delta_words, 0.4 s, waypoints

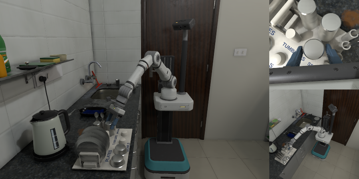R -161 501 919, -44 84 -32, -59 0 81, 57. Base. Camera 1419, 0 29 96, 100 2 0

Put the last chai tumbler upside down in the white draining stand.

R right 14 up 30 away 25 tipaway 2 ccw 1 tipright 1 B500500500
